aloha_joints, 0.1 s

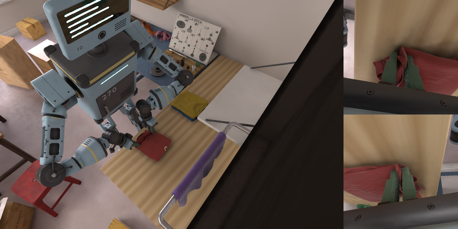R joints 73 49 -110 133 -160 50 16, 269 -96 802, 23 47 -85, -97 8 -23, 7. L joints 71 22 -102 123 -145 88 19, 276 33 798, 23 -7 -97, 97 6 22, 14. Torso joints 478. Base. Camera 809 -341 1854, -40 43 -81, 77 64 -4
[1.237, 0.383, -1.786, 2.153, -2.537, 1.538, 0.330, 0.13, 1.267, 0.860, -1.924, 2.329, -2.798, 0.874, 0.278, 0.06, 0.478, 0.000, 0.000, 0.000]

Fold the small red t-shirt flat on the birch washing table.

[1.240, 0.388, -1.784, 2.141, -2.537, 1.525, 0.319, 0.09, 1.267, 0.859, -1.925, 2.326, -2.796, 0.874, 0.278, 0.06, 0.478, 0.000, 0.000, 0.000]
